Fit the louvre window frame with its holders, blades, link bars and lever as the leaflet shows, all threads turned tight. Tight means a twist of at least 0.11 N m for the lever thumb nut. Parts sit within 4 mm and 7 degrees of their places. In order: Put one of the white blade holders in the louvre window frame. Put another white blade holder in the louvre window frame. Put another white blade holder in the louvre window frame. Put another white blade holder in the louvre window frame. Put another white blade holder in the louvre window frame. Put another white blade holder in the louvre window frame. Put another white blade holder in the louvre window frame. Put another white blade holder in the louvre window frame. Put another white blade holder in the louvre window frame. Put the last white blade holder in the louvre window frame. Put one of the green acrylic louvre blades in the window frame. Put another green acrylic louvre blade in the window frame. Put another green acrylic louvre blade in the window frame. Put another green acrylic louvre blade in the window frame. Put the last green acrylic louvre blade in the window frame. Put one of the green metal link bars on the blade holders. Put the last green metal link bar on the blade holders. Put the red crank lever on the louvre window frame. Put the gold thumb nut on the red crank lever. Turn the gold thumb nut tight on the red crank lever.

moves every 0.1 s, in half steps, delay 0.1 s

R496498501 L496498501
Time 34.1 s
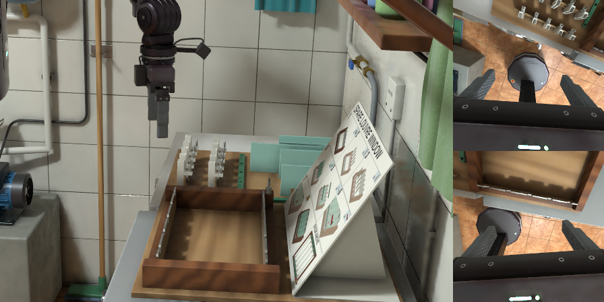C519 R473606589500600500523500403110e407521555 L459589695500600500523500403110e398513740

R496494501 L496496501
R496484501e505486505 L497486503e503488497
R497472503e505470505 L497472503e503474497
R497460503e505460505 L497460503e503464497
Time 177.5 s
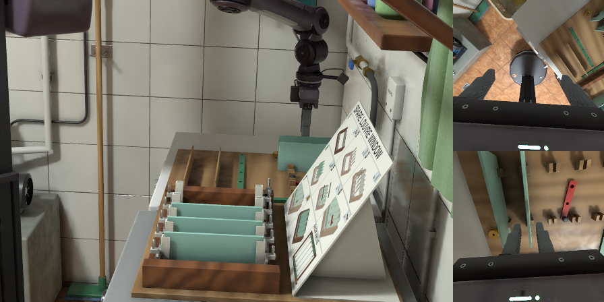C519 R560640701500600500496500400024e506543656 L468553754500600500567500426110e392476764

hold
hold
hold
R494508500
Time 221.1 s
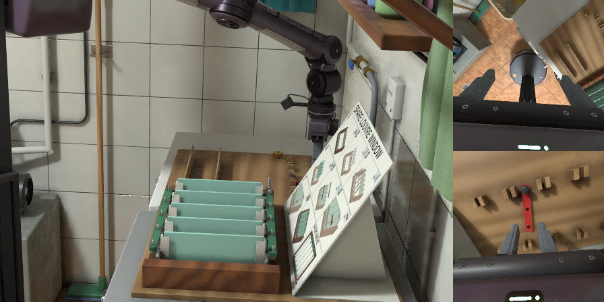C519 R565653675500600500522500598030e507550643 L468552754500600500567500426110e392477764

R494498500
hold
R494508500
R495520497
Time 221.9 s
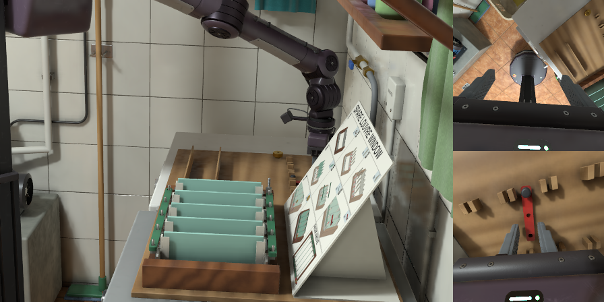C519 R565664675499600500522500598030e503557654 L468553754500600500567500426110e392477764

R493506496499500498500
hold
R492496494
R491496498500500500470
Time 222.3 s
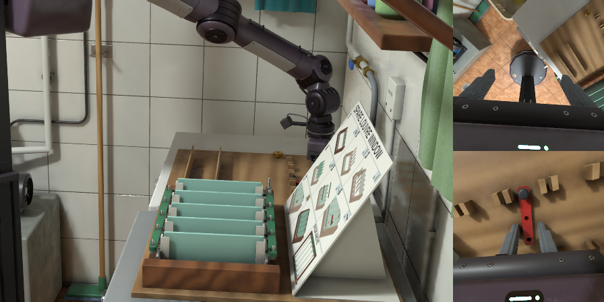C519 R566666675500600500522500598030e500561658 L467552754500600500567500426110e392477764

hold
hold
hold
hold
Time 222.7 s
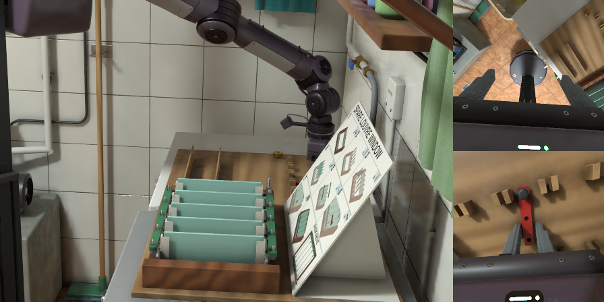C519 R566666675499600500522500598017e499561658 L468553754500600500567500426110e392477764

hold
hold
hold
hold
hold
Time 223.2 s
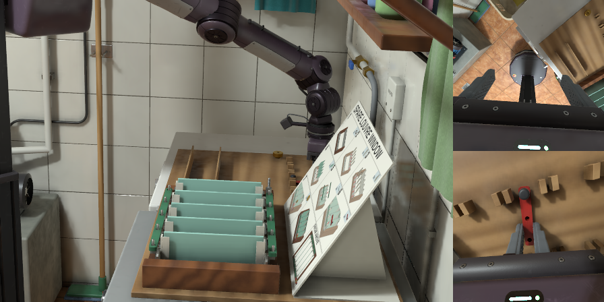C519 R566666675499600500522500598015e499561658 L468553754500600500567500426110e392477764

R491486496e509488487
R488474495
R481460491500502500500
R474450488500504500500
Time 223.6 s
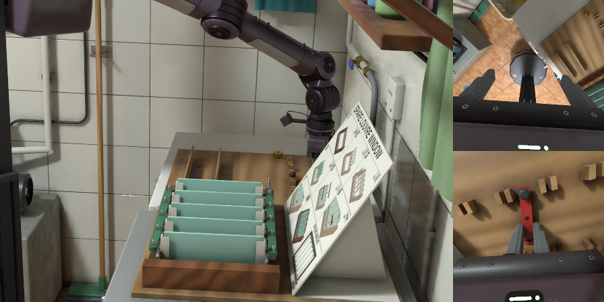C519 R565663675500600500522500597015e502557654 L468553754500600500567500426110e392477764

R469444486500510500500
R449450479501528502500e504484410
R437450474501542502500e494494404
R432450463500554500500
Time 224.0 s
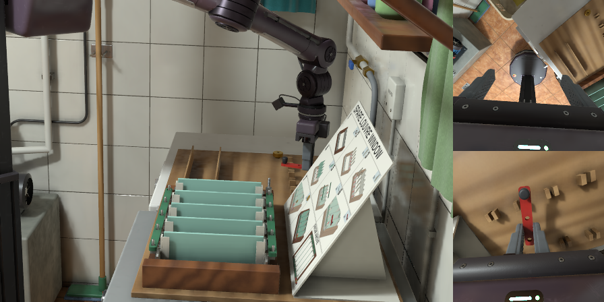C519 R558652671500600500538500593015e507549630 L468552754500600500567500426110e392476764

R424450450500568500500
R425456431501580502500
R433466415501584504500
R448478402501584504500
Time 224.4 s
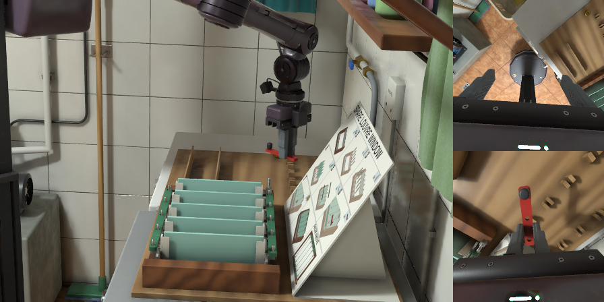C519 R543642658501600500580499560015e502544606 L467552754500600500567500426110e392477764

R464490394501582502500
R477500394501572502500
R484508405501554502500
R486514427500534500500
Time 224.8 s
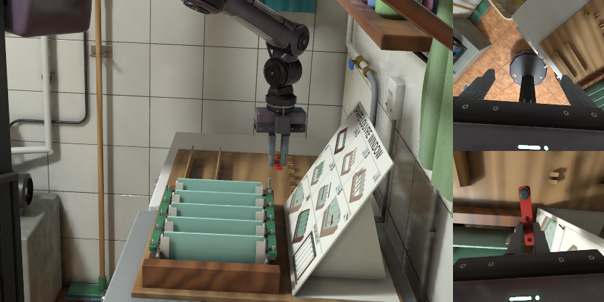C519 R537640635500600500600500507015e493535589 L467552754500600500567500426110e392477764

R490518457500514500500
R495516483
R497508497
hold
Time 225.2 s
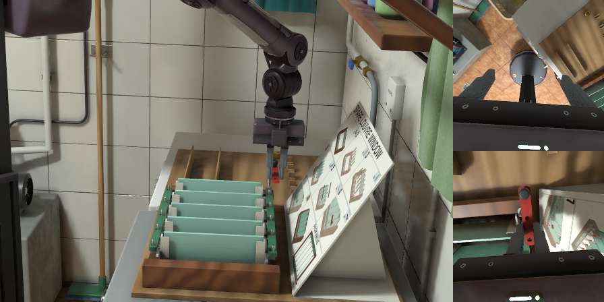C519 R536644627500600500600500496015e490532585 L468553754500600500567500426110e392477764

hold
hold
hold
hold
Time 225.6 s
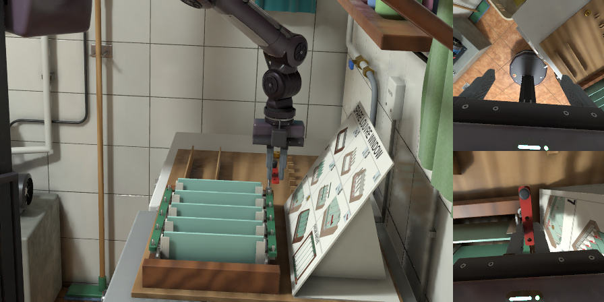C519 R535644627500600500600500497015e490532585 L468553754500600500567500426110e392477764

R501500502
hold
hold
hold
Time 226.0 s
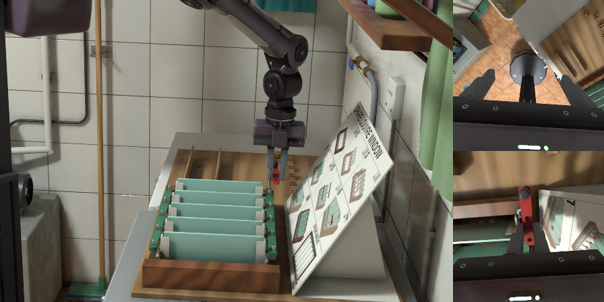C519 R536644627499600500600501497015e490532586 L468553754500600500567500426110e392477764

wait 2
R494498500
R490498501
R486498502
R486498502
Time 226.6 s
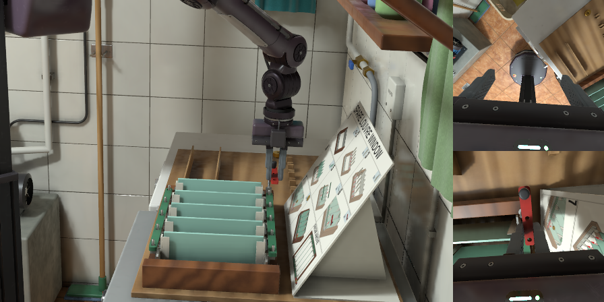C519 R535644627500600500600500497015e490532585 L468553754500600500567500426110e392477764

R487500499
R489502499
R492504500
R496506499
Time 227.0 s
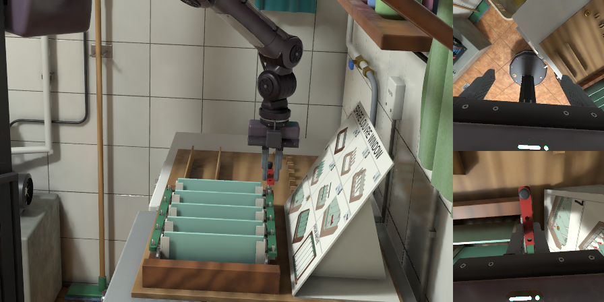C519 R533645627500600500600500497015e490532585 L467553754500600500567500426110e392477764

R496508499
R496508501
R496508501
R496508501
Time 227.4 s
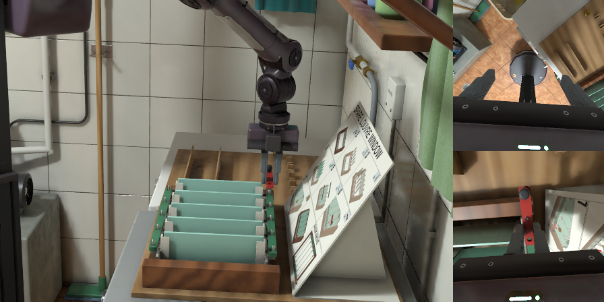C519 R533647627500600500600500497015e490532585 L468553754500600500567500426110e392477764

R498508501
R498508501
R496508501
R496508501
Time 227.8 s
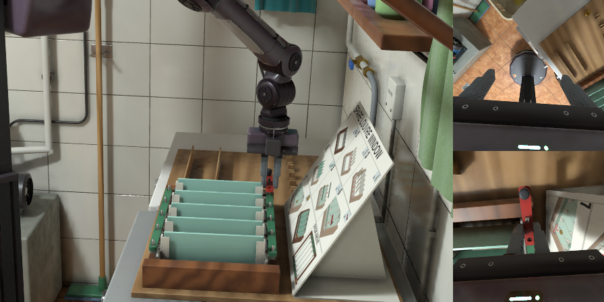C519 R533649627499600500600501497015e491533586 L468553754500600500567500426110e392477764

R498506501
R498506501
hold
hold
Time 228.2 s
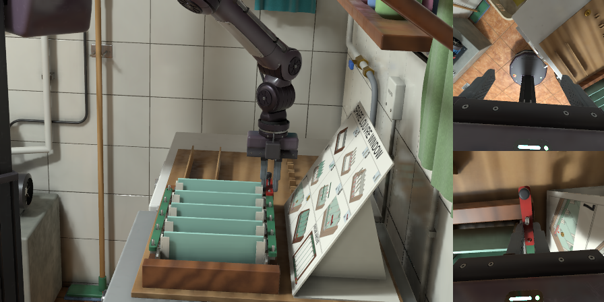C519 R533651627499600500600501497015e491534586 L468553754500600500567500426110e392477764

hold
R496498501502502499515
hold
hold
hold
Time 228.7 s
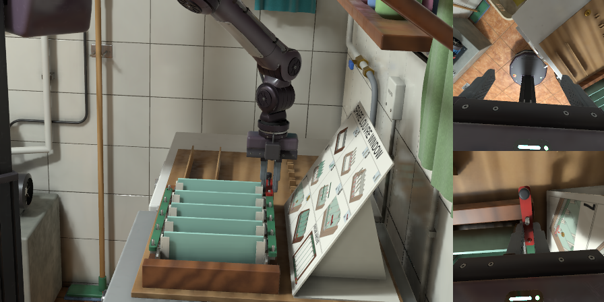C519 R533651627500600501600500496015e491534586 L468553754500600500567500426110e392477764

hold
hold
R498492499
R498478499
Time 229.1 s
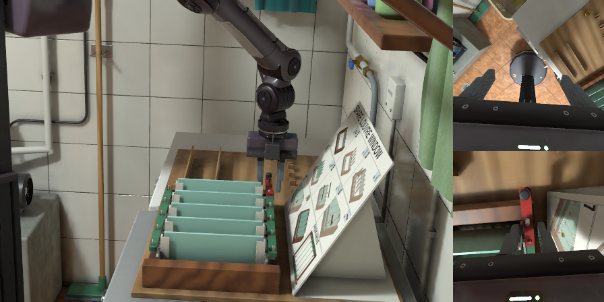C519 R532651627500600501600500496030e491534586 L468553754500600500567500426110e392477764

R498458507499498498500
R500438523498494499500
R504436553498482501508
R508458589496462499500
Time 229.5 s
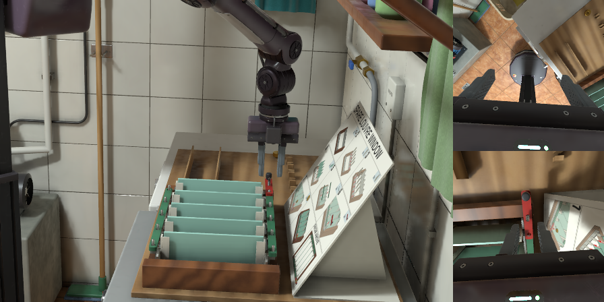C519 R533641631500600500600500500030e490531585 L467552754500600500567500426110e392477764

R510482611491442498500
R513494617489426497500
R513498615489416497500e546548591
R512498613490414494500e540534593
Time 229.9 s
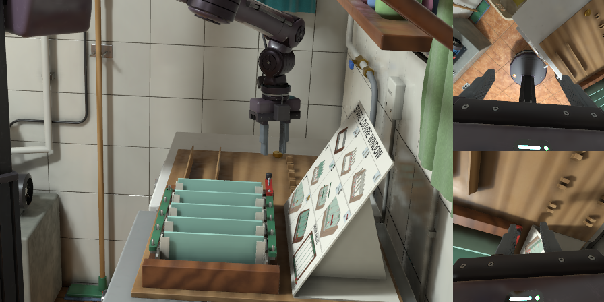C519 R536638655503600495589500546038e498541597 L468553754500600500567500426110e392477764

R512496611493416491500
R510496611493416489500
R512496613495414489500
R513498615497414488500
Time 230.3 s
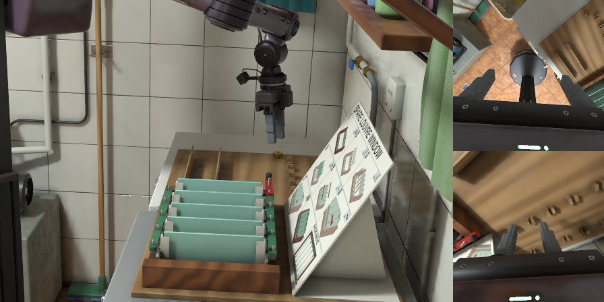C519 R540637680513599494542500591038e505547616 L467552754500600500567500426110e392476764

R513498617499414488500
R513498617501416487500
R512500617503416489500
R510510618505418488500
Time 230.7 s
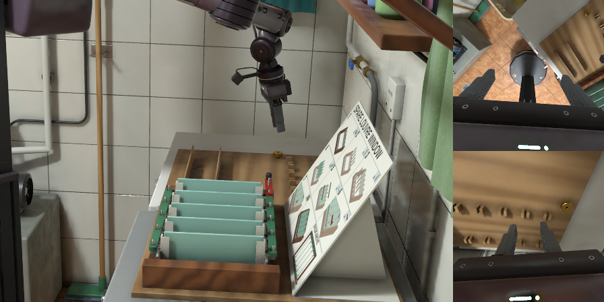C519 R544638706522597505477500597038e507549632 L468553754500600500567500426110e392476764

R508530606506430490500
R505554579507450494500
R501562548505470496500
R499550519
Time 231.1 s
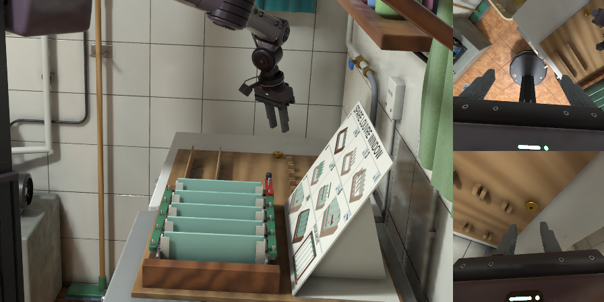C519 R546646727522596518436500577038e506552647 L467553754500600500567500426110e392476764

R497530503502496499500
R497512497
hold
R496498499
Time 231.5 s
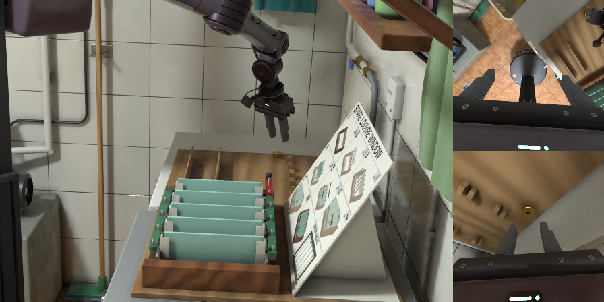C519 R546652728522596520433500574038e504555651 L468552754500600500567500426110e392476764

hold
R496504499
R496516499
R496532499
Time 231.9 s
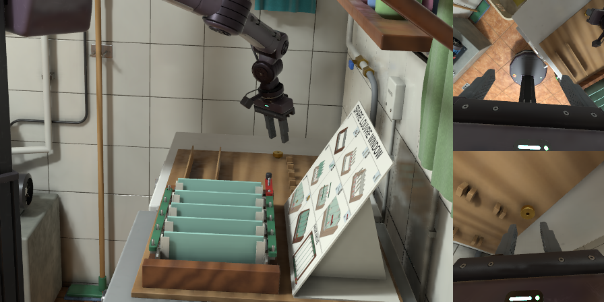C519 R546653728522596520433500574038e504555651 L468553754500600500567500426110e392476764

R495546497
R496546499
R498534501
R496518499
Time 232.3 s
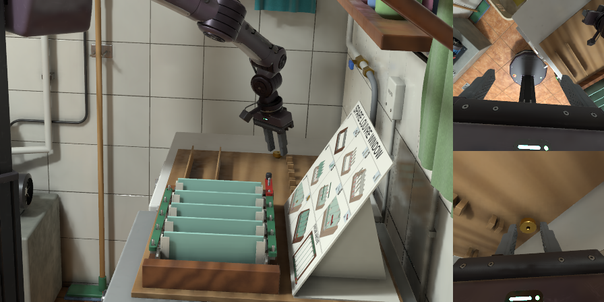C519 R546663728521596520433499574038e501559655 L468553754500600500567500426110e392476764

hold
hold
hold
R498498499499498498462
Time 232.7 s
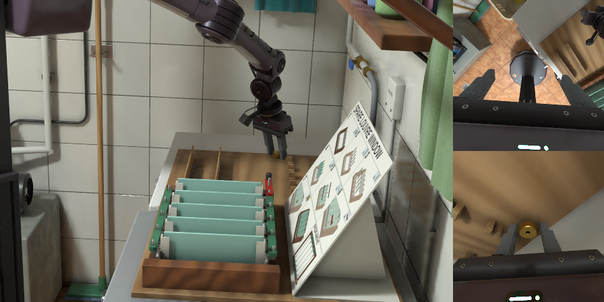C519 R546665728522596520433500574038e500561656 L467553754500600500567500426110e392476764

hold
R496498499500500500500
hold
R498496499
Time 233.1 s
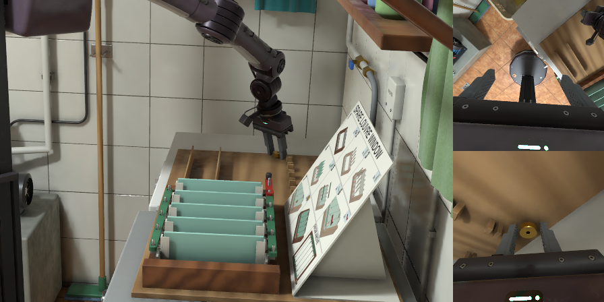C519 R546665728522596520433500574038e500561656 L468553754500600500567500426110e392476764

R498496499
hold
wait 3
R496486499
R496472499
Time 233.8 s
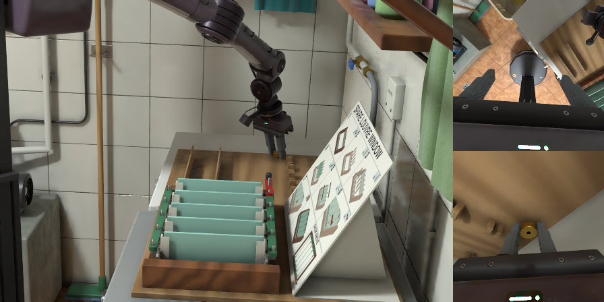C519 R546665728522596520433500574028e500561656 L468553754500600500567500426110e392476764

R497448497
R498426492500498500500
R495408474500490500500e529450455
R491404453500480500500
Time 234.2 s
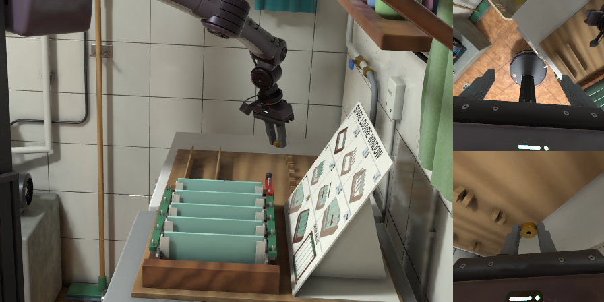C519 R546655728522595520432500574028e504556650 L468553754500600500567500426110e392476764

R487426423500470500500
R484456397499462502500
R482480383499458502500
R481494379500458500500
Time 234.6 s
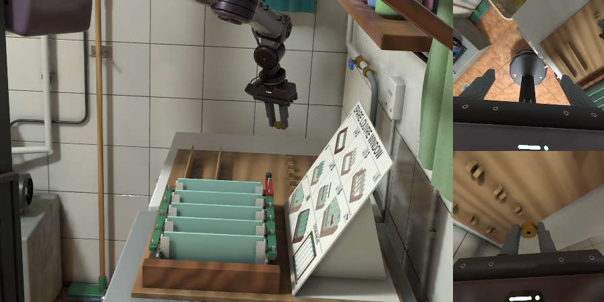C519 R544639712517595524418500558028e508545629 L467553754500600500567500426110e392476764

R481500379500458500500
R482500381501458502500
R480498381501460502500
R482498381500460500500
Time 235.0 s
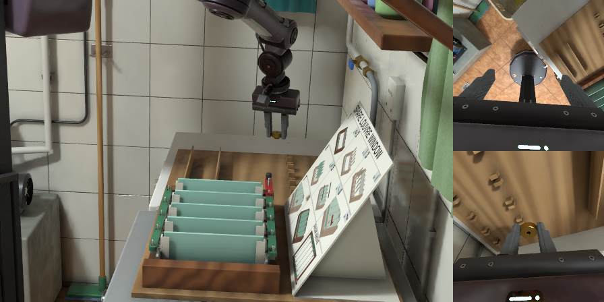C519 R540638685508595528404500528028e503539605 L468552754500600500567500426110e392476764

R481498379500458500500
R482498381500460500500
R482498381500462500500
R482500381498466501500
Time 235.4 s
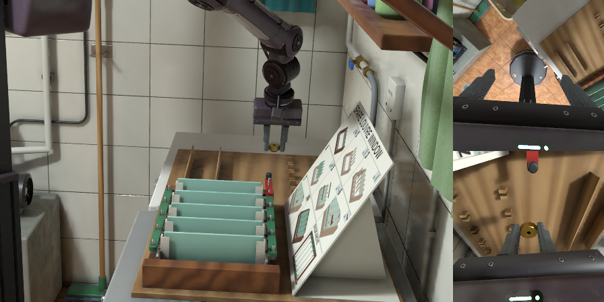C519 R537638658500595530400500498028e493533589 L467552754500600500567500426110e392477764

R485502392500476500500
R487504408500486500500
R489508439
R493510469498498501500
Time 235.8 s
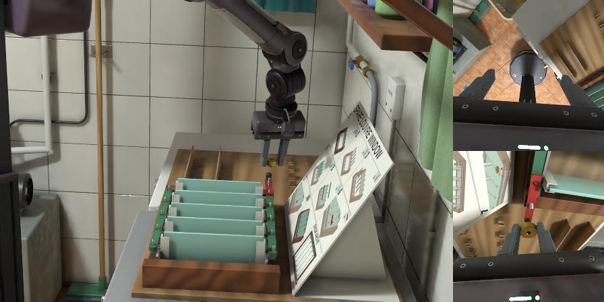C519 R533639634494595529402500479028e486528581 L468552754500600500567500426110e392477764

R497506488
hold
hold
hold
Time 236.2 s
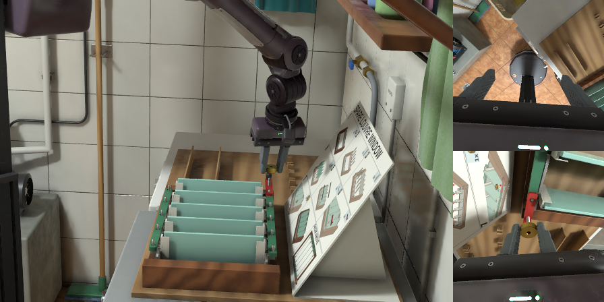C519 R533641630493596529403499478028e485528580 L468553754500600500567500426110e392477764

R496498501
R497500503
R496504507
R496504507500498500500
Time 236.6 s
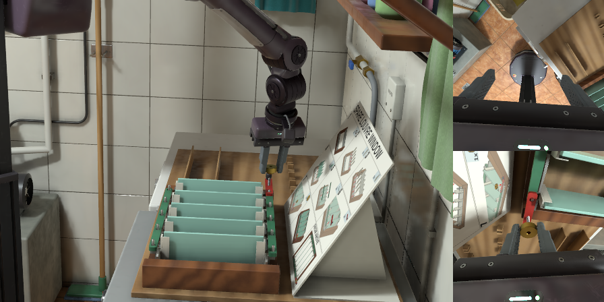C519 R533641630493596529402500478028e485528580 L467552754500600500567500426110e392477764

R496506507
R495506505
R497508503
R496508499
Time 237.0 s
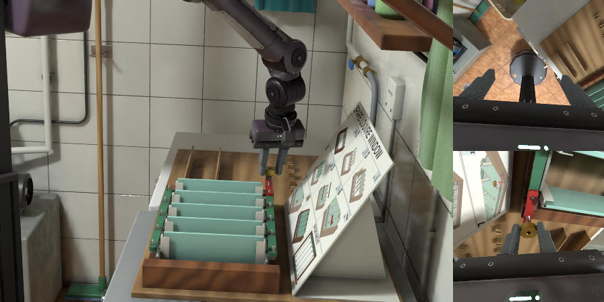C519 R533643632493596529403499477028e486529581 L468553754500600500567500426110e392477764

R496508499
R498508501
R498508501
R496508501
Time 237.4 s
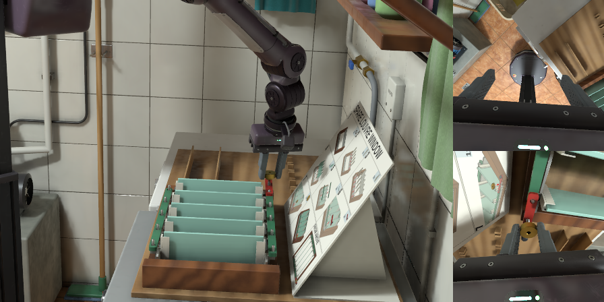C519 R533645632493596529403499477028e487530582 L468553754500600500567500426110e392477764

R496508501
R498508501
R498506501
hold
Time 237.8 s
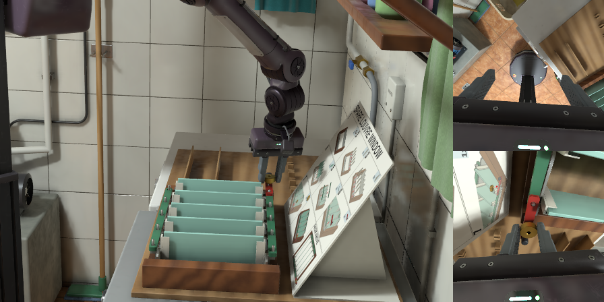C519 R533648632493596529403499477028e488530583 L468553754500600500567500426110e392477764

R496498501
hold
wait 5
R496498501500522500500
R496498501500544500500
